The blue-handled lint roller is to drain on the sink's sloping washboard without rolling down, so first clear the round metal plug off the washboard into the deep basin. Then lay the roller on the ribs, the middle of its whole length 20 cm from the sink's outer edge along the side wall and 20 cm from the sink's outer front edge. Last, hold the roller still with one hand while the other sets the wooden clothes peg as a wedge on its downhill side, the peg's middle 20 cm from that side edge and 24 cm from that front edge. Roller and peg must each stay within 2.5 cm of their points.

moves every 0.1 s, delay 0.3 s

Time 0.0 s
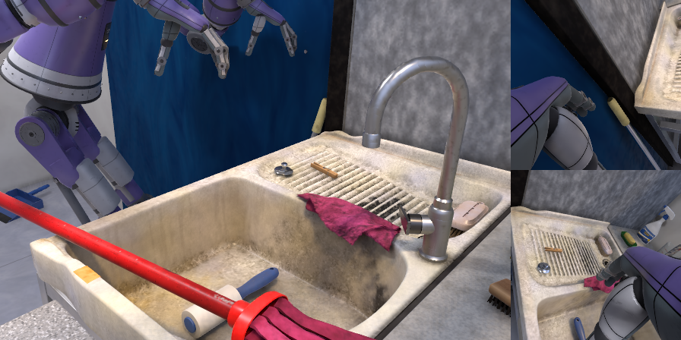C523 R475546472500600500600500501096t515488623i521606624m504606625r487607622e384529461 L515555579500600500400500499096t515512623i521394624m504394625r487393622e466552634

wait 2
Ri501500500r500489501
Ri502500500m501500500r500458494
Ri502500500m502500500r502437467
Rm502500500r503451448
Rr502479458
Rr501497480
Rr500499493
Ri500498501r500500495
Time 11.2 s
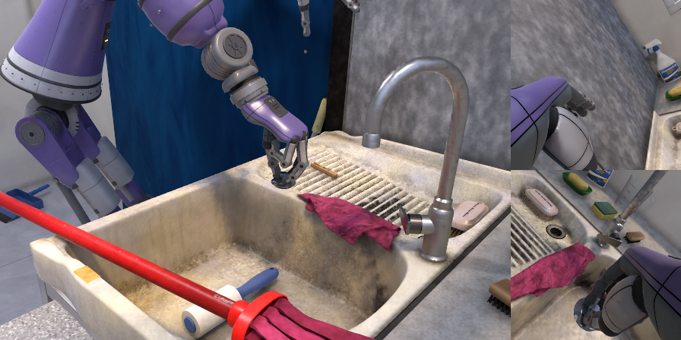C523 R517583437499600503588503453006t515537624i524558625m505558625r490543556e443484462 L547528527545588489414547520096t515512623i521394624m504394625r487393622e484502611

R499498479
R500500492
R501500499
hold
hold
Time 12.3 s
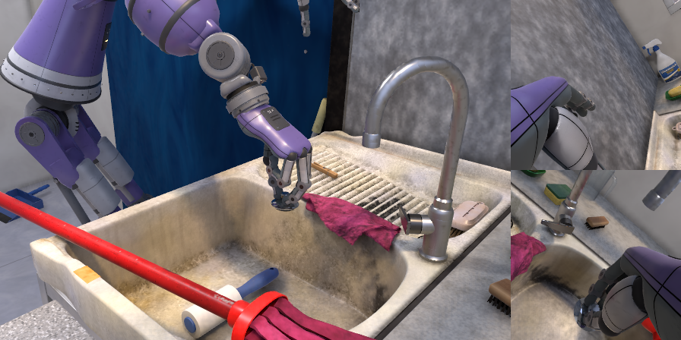C523 R516582416500600500580500440006t515537624i524558625m505558625r490543556e441493459 L547528527545588489414547520096t515512623i521394624m504394625r487393622e484502611

hold
hold
R500503500 L500499500
R500505500e499506499 Le501502500
R500507500e497509497 Le503504500
R499509500e497511497 Le503505500
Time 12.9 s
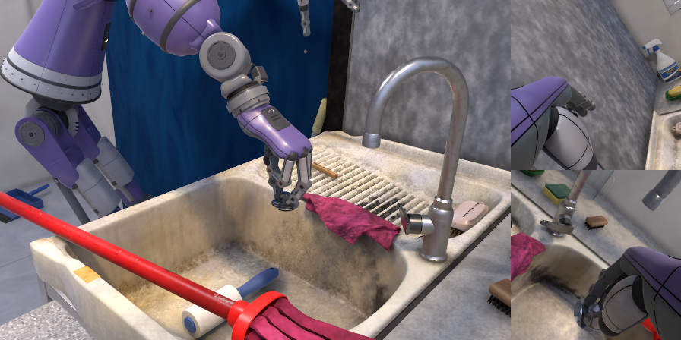C523 R517582416500600500579500439006t515537624i524558625m505558625r490543556e442493459 L547528527545588489414547520096t515512623i521394624m504394625r487393622e484502611

R500510500e497512497 L500498500501500499500e504506500
R500511500e498513498 Le504506500
R499515500e498516497 Le504510500
R501513500500500500500e497516497 Le503508500
R500517501e497519497 Le504509500
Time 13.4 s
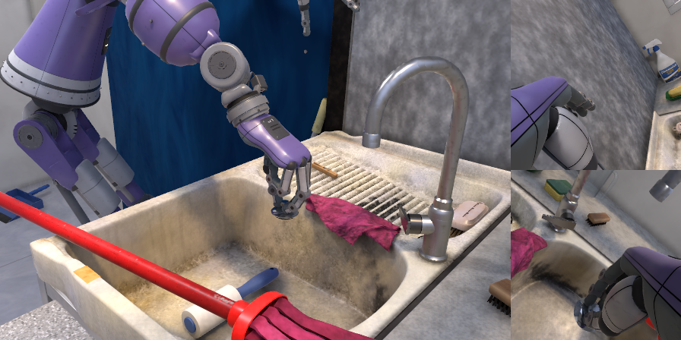C523 R517586416500600500579500439006t515537624i524558625m505558625r490543556e441497459 L547528527546588489414547520096t515512623i521394624m504394625r487393622e486504611

R500518500e497520497 Le503509500
R500519500e499520498 Le503510499
R500519500e499521498 Le503510499
R500522500e497524498 Le503513499
R501521500e497524498 Le502511498
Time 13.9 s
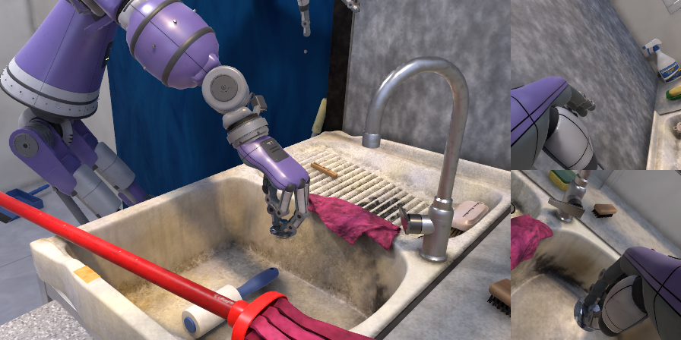C523 R516595416499600500579501439006t515537624i524558625m505558625r490543556e440507457 L547528527546588490414547520096t515512623i521394624m504394625r487393622e488509611

R501521500e498523498 Le502511498
R500522500e498523498 Le501511498
R500522500e501520499 Le501509498
R500522500e502518500 Le500508498
R500520500e501518500 Le501508498
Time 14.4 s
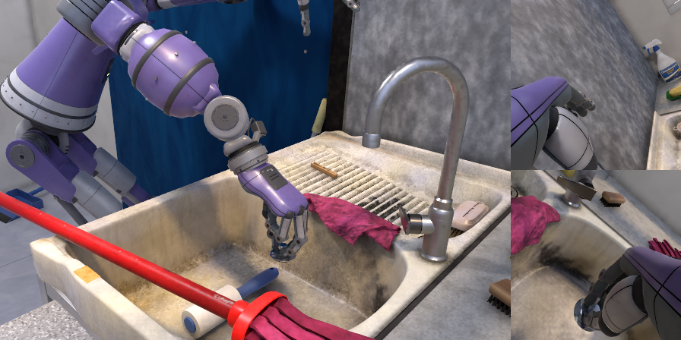C523 R516606416499600500579501439006t515537624i524558625m505558625r490543556e439519456 L547528527546588490414547520096t515512623i521394624m504394625r487393622e489515610

R500516500e499517499 Le500508499
R500517500e499518499 Le500508498
R500519500e498521499 Le500509497
R500521500e497523498 L500501500e500511497
R500519499e496523498 Le500511497
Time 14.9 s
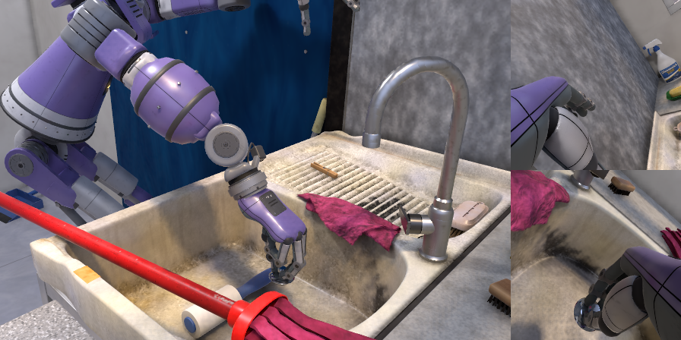C523 R516617416499600500579500439006t515537624i524558625m505558625r490543556e439529456 L547528527546588490414547520096t515512623i521394624m504394625r487393622e489519608

R501517500e496522498 Le500509497
R500517500e497520498 Le499507497
R500515500e497517499 Le499507498
R500513500e497515499 Le500507497
R500510500e498513499 L500500500e500506498
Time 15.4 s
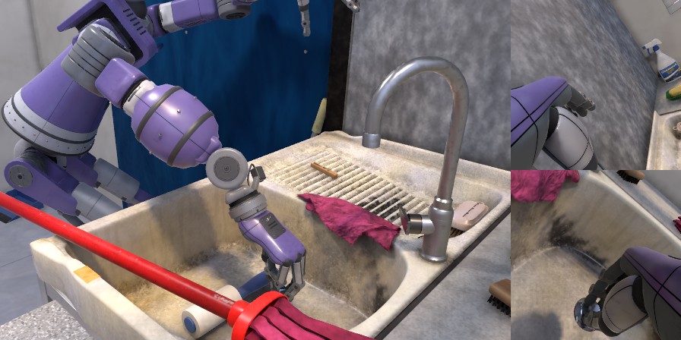C523 R517627416499600500579500439006t515537624i524558625m505558625r490543556e438541455 L547528527546588490414547520096t515512623i521394624m504394625r487393622e489525607

R500509500e499510499 Le500505499
R500508500e499509499 Le500505499
R500505500e499507499
R500503500
R500501501500500499500 L500501500
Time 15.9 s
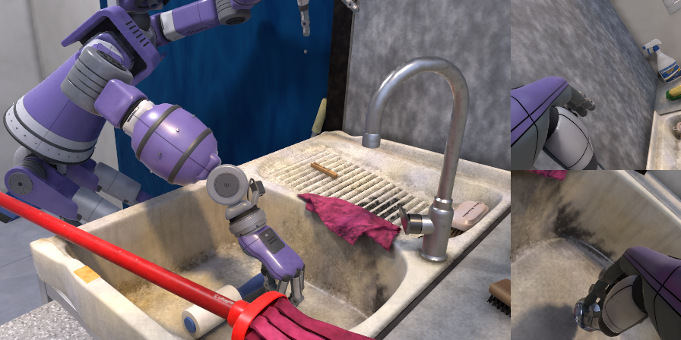C523 R517634416499600500579500439006t515537624i524558625m505558625r490543556e437549454 L546528527546588490414547520096t515512623i521394624m504394625r487393622e489528605

hold
R500501500
hold
hold
hold
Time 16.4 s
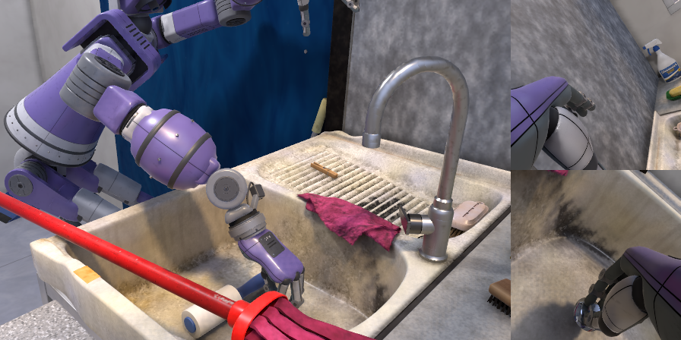C523 R517635416500600500579500439006t515537624i524558625m505558625r490543556e436550454 L546528527546588490414547520096t515512623i521394624m504394625r487393622e489528605

R500503500
R500505500
R500507500
R500506500t500514495i499492498
R500506500
R500506500
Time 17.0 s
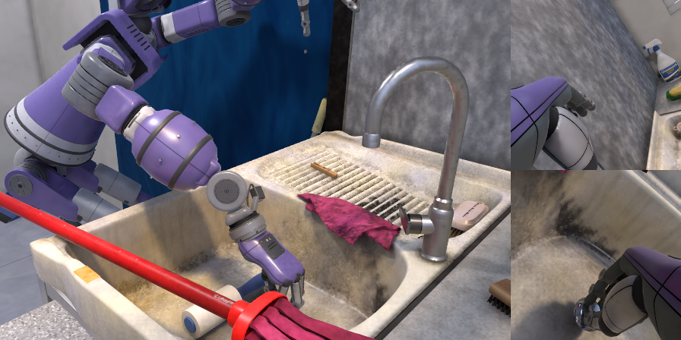C523 R517636416500600500579500439006t515537624i524558625m505558625r490543556e437550454 L547528527546588490414547520096t515512623i521394624m504394625r487393622e489528605

R500506500
R500505500
R500506500
R500506500
R500506500
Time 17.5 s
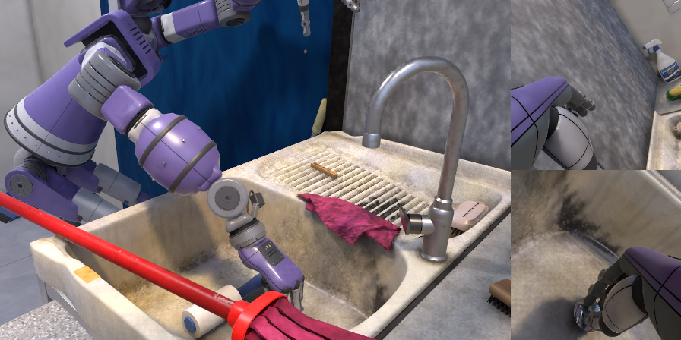C523 R517640416500600500579500439006t514537624i524557626m505558625r490543556e440550455 L547528527546588490414547520096t515512623i521394624m504394625r487393622e489528605

R500505500
R500500500
hold
hold
Rt502514495
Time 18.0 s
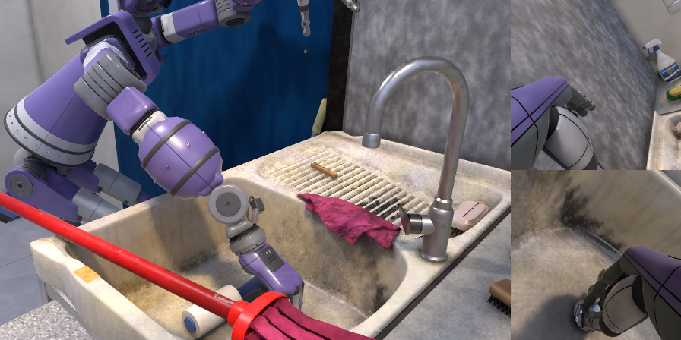C523 R517642416500600500579499439006t514537624i524557626m505558625r490543556e442550455 L546528527546588490414547520096t515512623i521394624m504394625r487393622e489528605

hold
hold
Rt502513496
Rt501506498i499497499m500497499
Rt499500500i500501500m500501500
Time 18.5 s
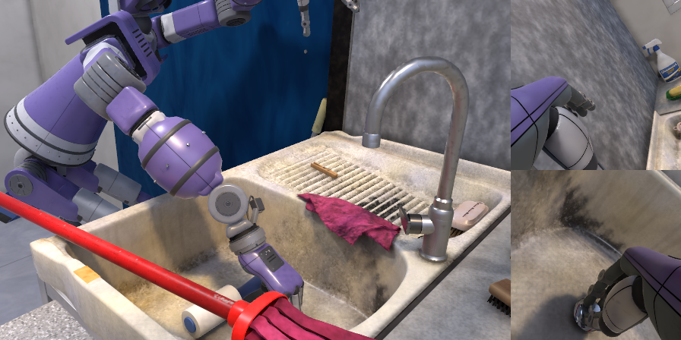C523 R517642416500600500579500439005t514537624i524557626m505558625r490543556e442550455 L547528527546588490414547520096t515512623i521394624m504394625r487393622e489528605

Rt500499500
Rt500499500i500501500m500502500
Rt500498500i500502500m500502500
Rt500497500i500503500m500503500
Rt501491500i500510500m500509500r500498504
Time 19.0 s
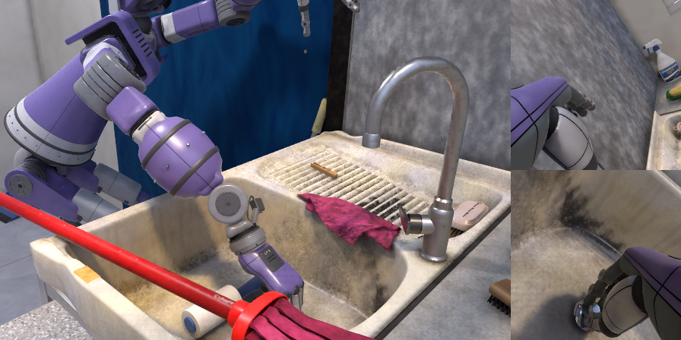C523 R517642416500600500579500439009t514535625i524558626m505560625r490543556e442550455 L547528527546588490414547520096t515512623i521394624m504394625r487393622e489528605

Rt501487500i499514500m500513500r500497506
Rt501484500i499516500m501516500r500498507
Rt500483500i500517500m501517500r500499506
Rt500482500i500517500m501517500r500500504
Rm500511500
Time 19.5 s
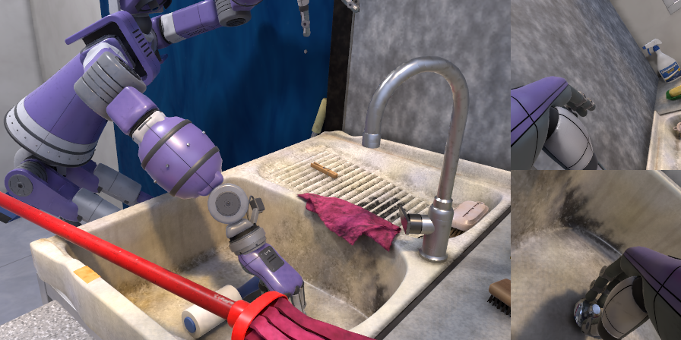C523 R517642416500600500579500439027t514526625i524568626m505569625r490541559e442550455 L547528527546588490414547520096t515512623i521394624m504394625r487393622e489528605

Rm500505500
hold
hold
hold
hold
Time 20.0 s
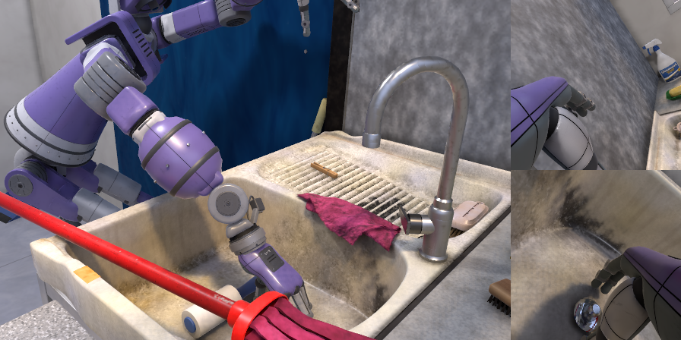C523 R517642416500600500579500439071t515504625i524590626m506590626r490540566e442550455 L547528527546588490414547520096t515512623i521394624m504394625r487393622e489528605

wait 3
R500493500
R500483500
R498472500
R495466501
R487468505502501502500
R474474509503503503500e452552500
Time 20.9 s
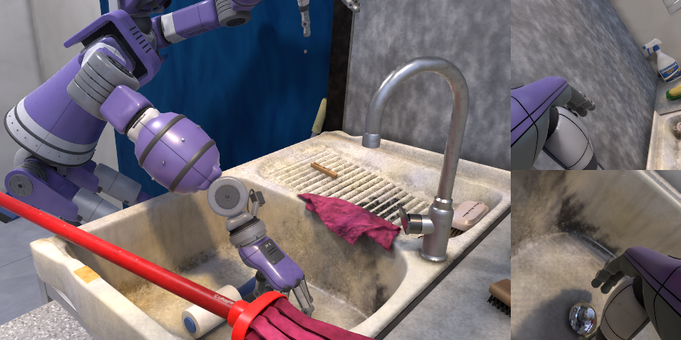C523 R517637416500600500579500439072t515503625i524590626m506590626r490540566e439550455 L547528527546588490414547520096t515512623i521394624m504394625r487393622e489528605

R463482510504505504500
R456489508503507505500
R460494508503506504500
R465496507503505504500
R476498505502503503500
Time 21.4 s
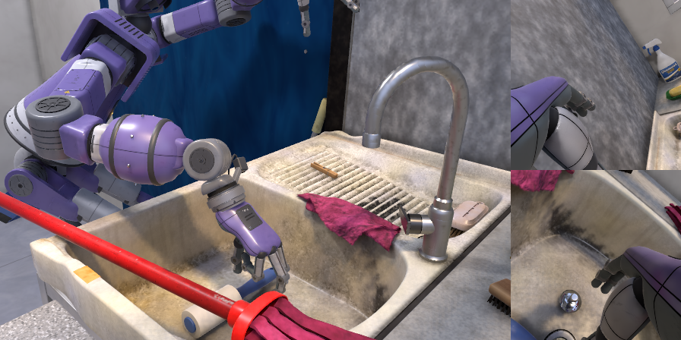C523 R504623420496600504576505435072t515503625i524590626m506590626r490540566e417569454 L547528527546588490414547520096t515512623i521394624m504394625r487393622e489528605

R489499502
hold
hold
R501502500501500501500
R503511498505500505500
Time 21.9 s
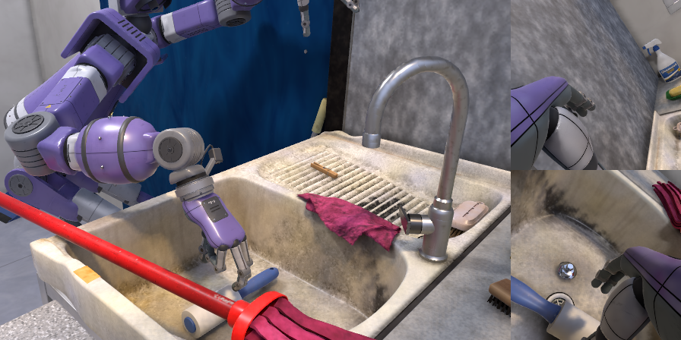C523 R491622422493599507571510431072t515503625i524590626m506590626r490540566e405578457 L547528527546588490414547520096t515512623i521394624m504394625r487393622e489528605

R504521495508500508500
R502529495508500508500
R499532499505500505500
R497531502
R496526504
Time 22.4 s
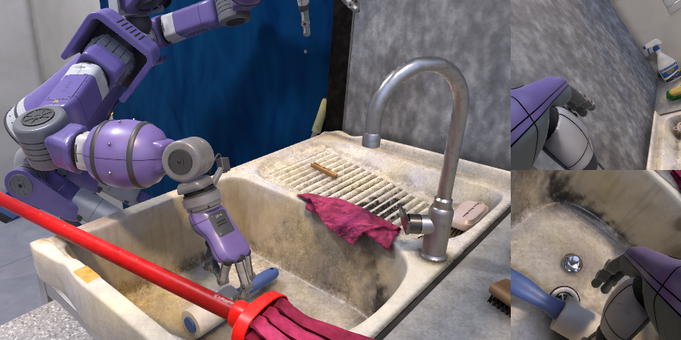C523 R492628421485598515570522432072t515503625i524590626m506590626r490540566e410574455 L547528527546588490414547520096t515512623i521394624m504394625r487393622e489528605

R497515503500500500500
R499505501
R500500500
hold
hold
